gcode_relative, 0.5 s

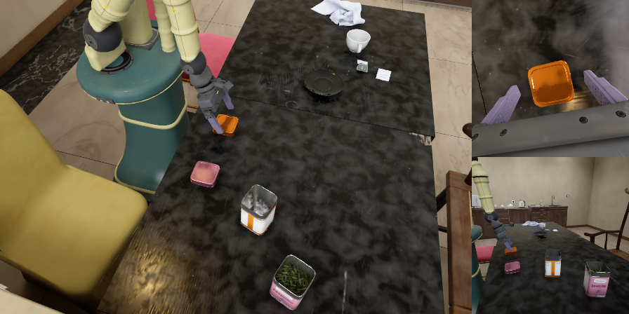R 112 408 807, 0 40 -92, 100 -1 0, 106. Camera 856 661 1625, -58 -17 -80, -28 96 0

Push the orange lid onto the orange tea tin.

G91 G1 X-2.5 Y-0.9 Z-26.0 A0.0 B0.0 C0.5 S105.6
